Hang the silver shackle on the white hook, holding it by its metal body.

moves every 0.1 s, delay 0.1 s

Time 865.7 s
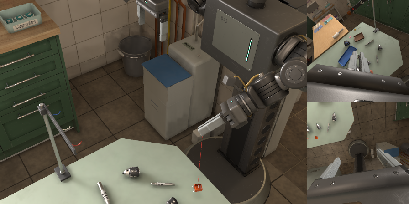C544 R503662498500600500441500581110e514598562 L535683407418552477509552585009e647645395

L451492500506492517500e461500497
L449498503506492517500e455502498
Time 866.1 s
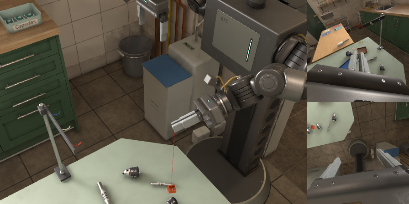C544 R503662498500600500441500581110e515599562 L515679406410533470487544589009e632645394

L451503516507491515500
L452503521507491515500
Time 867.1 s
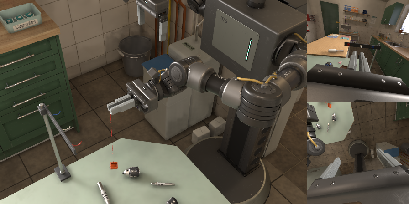C544 R503662498500600500441500581110e514598562 L472681426415503447447507585009e572660411

L486501511503496504500
L492500506
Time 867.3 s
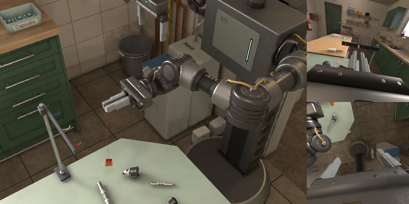C544 R503662498500600500441500581110e514598562 L468682428417501444444502583009e566665414

hold
hold
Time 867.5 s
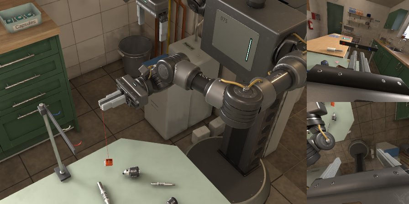C544 R503662498500600500441500581110e514598562 L466682430419500442442500581009e564667416

hold
hold
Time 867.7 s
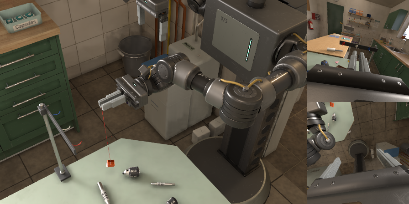C544 R503662498500600500441500581110e514598562 L466682430418500442442500582009e564667416

hold
hold
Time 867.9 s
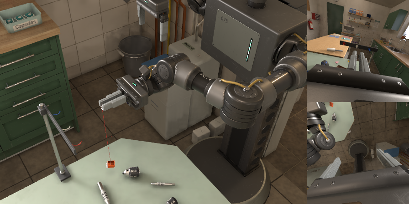C544 R504662498500600500441500581110e514598562 L467682430418500442442500582009e564667416

hold
hold
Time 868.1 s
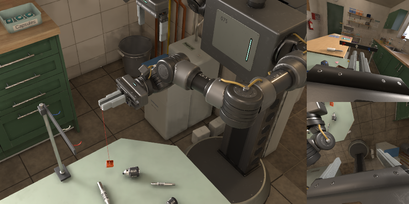C544 R503662498500600500441500581110e514598562 L466682430418500442442500582009e564667416

hold
hold
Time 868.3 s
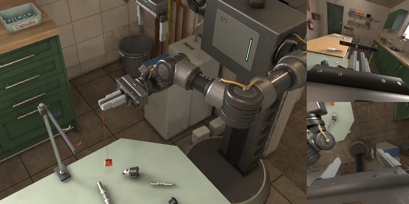C544 R503662498500600500441500581110e514598562 L466682430418500442442500582009e564667416

hold
hold
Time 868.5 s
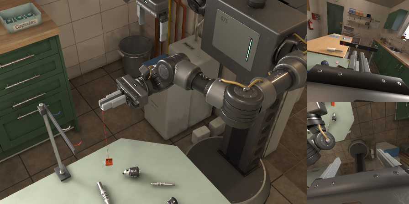C544 R503662498500600500441500581110e514598562 L466682430418500442442500582009e564666416

hold
hold
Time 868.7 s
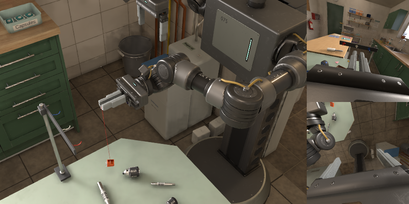C544 R503662498500600500441500581110e514598562 L466682430418500442442500582009e564666416

hold
hold
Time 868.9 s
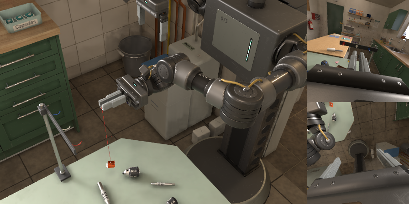C544 R503662498500600500441500581110e514598562 L466682430418500442442500582009e564666416

hold
hold
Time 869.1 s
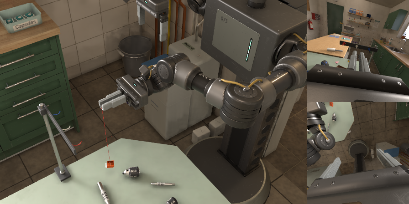C544 R503662498500600500441500581110e514598562 L466682430418500442442500582009e564666416

hold
hold
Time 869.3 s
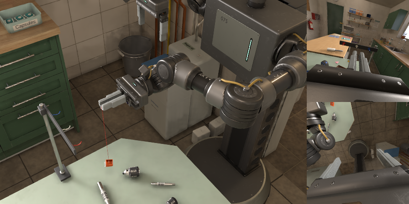C544 R503662498500600500441500581110e514598562 L466682430418500442442500582009e564666416

hold
hold
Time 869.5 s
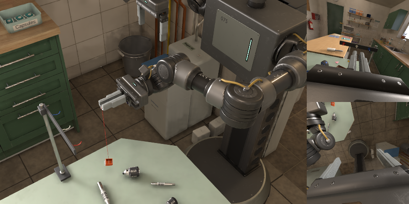C544 R503662498500600500441500581110e514598562 L466682430418500442442500582009e564666416

hold
hold
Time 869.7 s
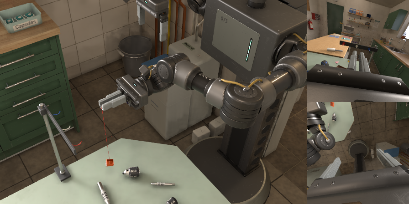C544 R503662498500600500441500581110e514598562 L466682430418500442442500582009e564666416

hold
hold
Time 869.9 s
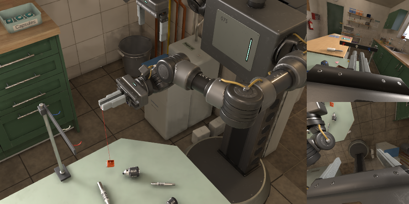C544 R503662498500600500441500581110e514598562 L466682430418500442442500582009e564666416

hold
hold
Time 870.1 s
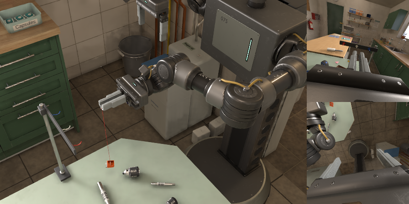C544 R503662498500600500441500581110e514598562 L466682430418500442442500582009e564666416

hold
hold
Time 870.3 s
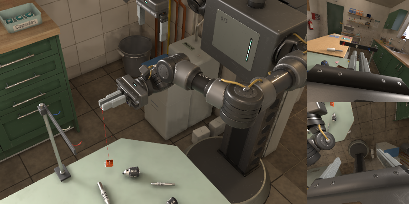C544 R503662498500600500441500581110e514598562 L466682430418500442442500582009e564666416

hold
hold
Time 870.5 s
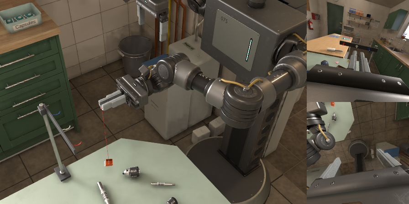C544 R503662498500600500441500581110e514598562 L466682430418500442442500582009e564666416

hold
hold
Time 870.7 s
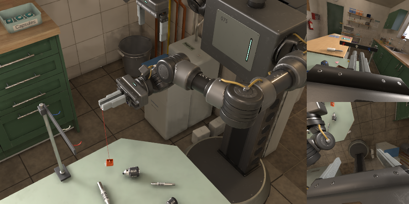C544 R503662498500600500441500581110e514598562 L466682430418500442442500582009e564666416

hold
hold
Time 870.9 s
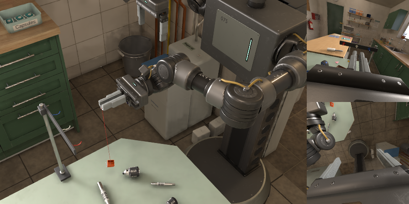C544 R503662498500600500441500581110e514598562 L466682430418500442442500582009e564666416

hold
hold
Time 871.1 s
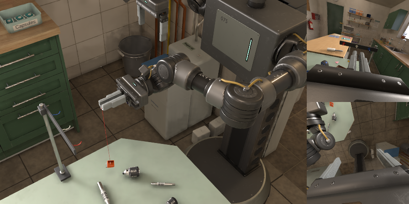C544 R503662498500600500441500581110e514598562 L466682430418500442442500582009e564666416

hold
hold
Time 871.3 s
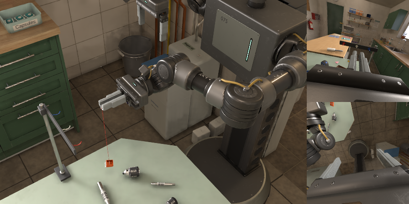C544 R503662498500600500441500581110e514598562 L466682430418500442442500582009e564666416

hold
L493501496
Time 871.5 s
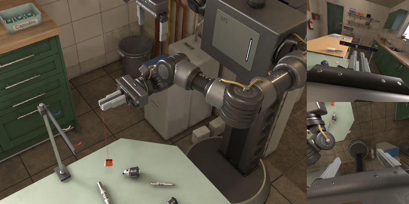C544 R503662498500600500441500581110e514598562 L466682430418500442442500582009e564666416

L485503491
L482503489
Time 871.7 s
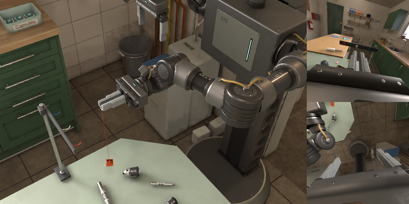C544 R503662498500600500441500581110e514598562 L465682429418500442442500582009e564665417

L483503489501500500500
L483503488e497485510
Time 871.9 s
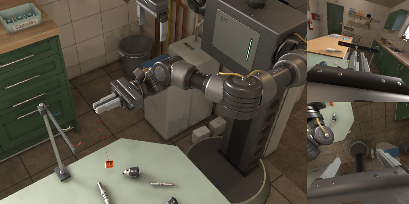C544 R503662498500600500441500581110e514598562 L461683427419500442442500581009e563660419

L483503488e495487511
L483502488
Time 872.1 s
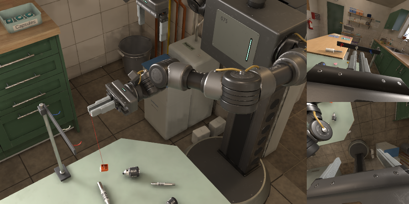C544 R503662498500600500441500581110e514598562 L458684424419500442442500581009e562657421

L483503489
L484503489
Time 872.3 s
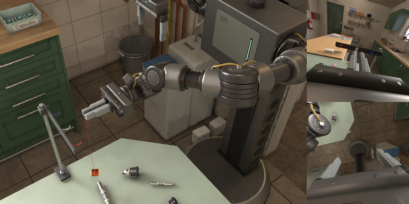C544 R503662498500600500441500581110e514598562 L454684422419500442442500581009e561655423

L486502490
L489502493
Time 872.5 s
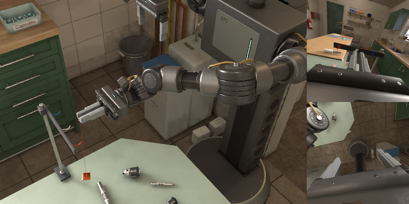C544 R503662498500600500441500581110e514598562 L451685419419500442442500581009e560655425

L493501495
L497500497
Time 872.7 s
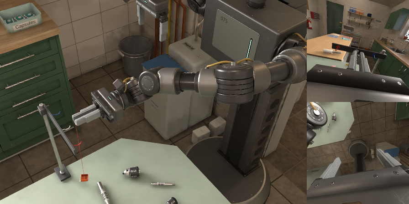C544 R503662498500600500441500581110e514598562 L448685417419500442442500581009e559655426

hold
hold
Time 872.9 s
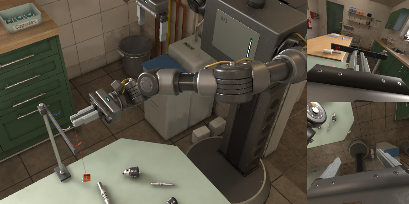C544 R503662498500600500441500581110e514598562 L447685417419500442442500581009e559656426

hold
hold
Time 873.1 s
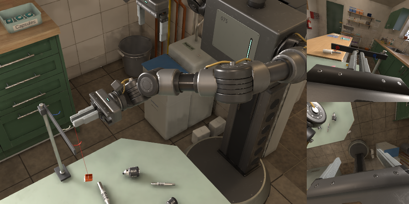C544 R503662498500600500441500581110e514598562 L447685417419501442442500581009e559656426

hold
hold
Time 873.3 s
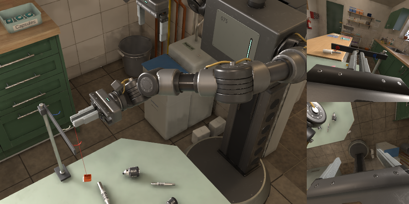C544 R503662498500600500441500581110e514598562 L447685417419501442442500581009e559656426

hold
hold
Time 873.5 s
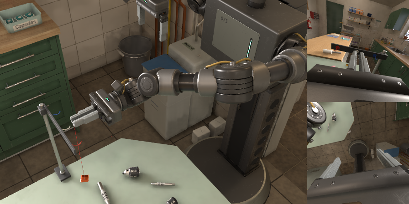C544 R503662498500600500441500581110e514598562 L447685417419501442442500581009e559655426

hold
hold
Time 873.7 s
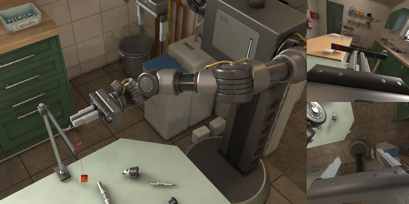C544 R503662498500600500441500581110e514598562 L447685417419501442442500581009e559655426

hold
L499501500
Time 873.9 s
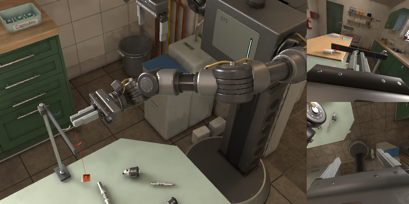C544 R503662498500600500441500581110e514598562 L447685417419501442442500581009e559655426

L498501499500500501500e498498504
L497501498
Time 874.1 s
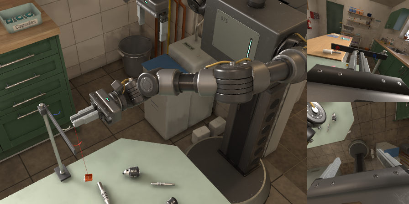C544 R503662498500600500441500581110e514598562 L447686417419500442442500581009e559656426

L496500497
L496502497499500500500
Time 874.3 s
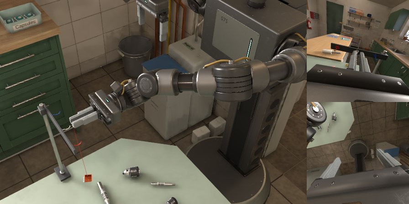C544 R503662498500600500441500581110e514598562 L446686416418500442442499581009e558655427

L496503497
L497503497
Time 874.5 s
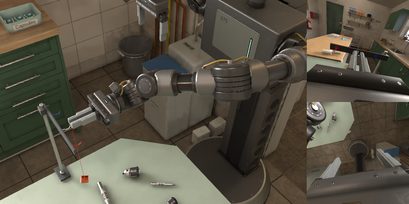C544 R503662498500600500441500581110e514598562 L445686415419499442442500581009e557656428

L500500500
hold
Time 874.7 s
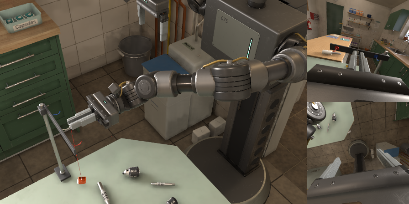C544 R504662498500600500441500581110e514598562 L445686415419499442442500581009e557656428

hold
hold
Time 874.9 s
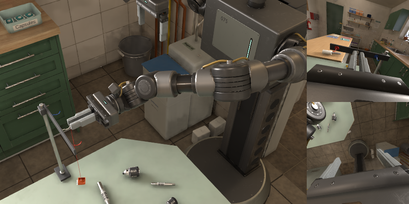C544 R503662498500600500441500581110e514598562 L445686415419499442442500581009e557656428

hold
hold
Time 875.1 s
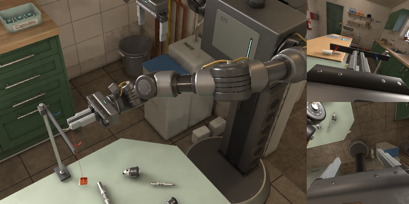C544 R503662498500600500441500581110e514598562 L445686415419499442442500581009e557656428

hold
hold
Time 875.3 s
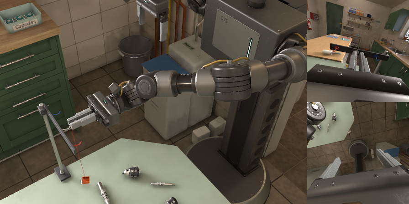C544 R503662498500600500441500581110e514598562 L445686415419499442442500581009e557656428

hold
hold
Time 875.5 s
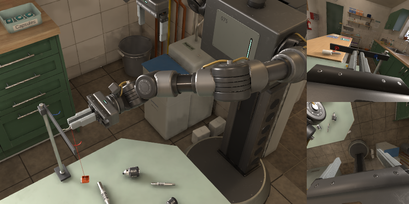C544 R503662498500600500441500581110e514598562 L445686415419499442442500581009e557656428

hold
hold
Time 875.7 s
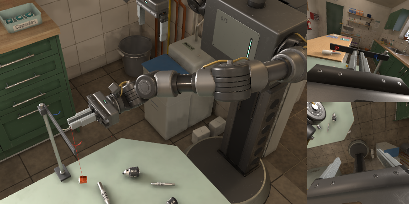C544 R503662498500600500441500581110e514598562 L445686415419499442442500581009e557656428

hold
hold
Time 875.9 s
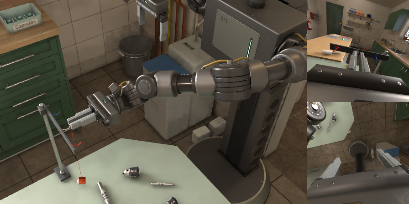C544 R503662498500600500441500581110e514598562 L445686415419499442442500581009e557656428

hold
hold
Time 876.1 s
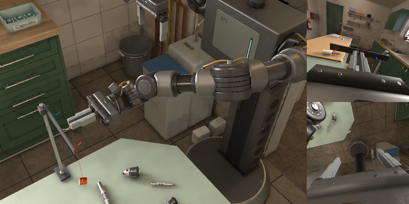C544 R503662498500600500441500581110e514598562 L445686415419499442442500581009e557656428

L498499499501501499500
L497500498
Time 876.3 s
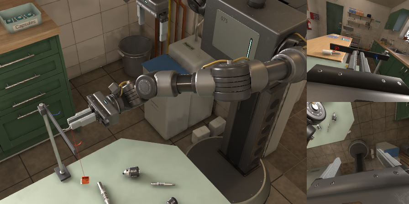C544 R503662498500600500441500581110e514598562 L445686415419499442442500581009e557656428

L497501498
L498503498
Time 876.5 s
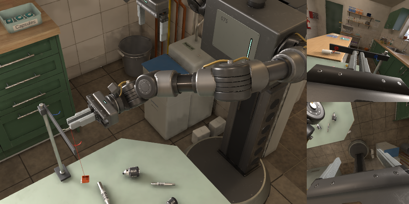C544 R503662498500600500441500581110e514598562 L445686415418500443443500582009e558656428

L498503498
L498503499
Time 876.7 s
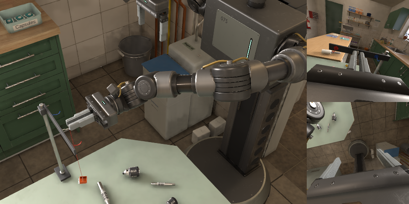C544 R503662498500600500441500581110e514598562 L444687414418501443443500582009e557656428

L498502499
hold
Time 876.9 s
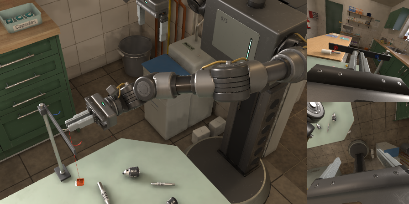C544 R503662498500600500441500581110e514598562 L444687414418500443443500582009e557656428

L500501500
hold
